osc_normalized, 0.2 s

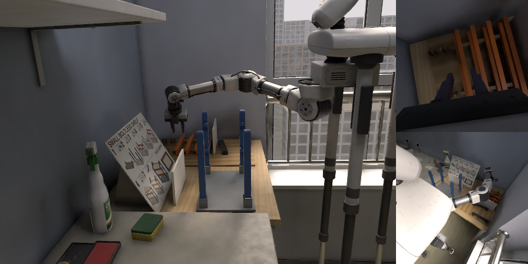R 854 -243 116, 1 -43 -90, -100 0 -1, 39. Base. Camera 551 1347 579, 12 -95 -28, -99 -11 -5

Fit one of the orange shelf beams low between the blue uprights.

[-0.004, -0.060, -0.094, 0.008, 0.011, 0.005, 0.29, 0.000, 0.000, 0.000]
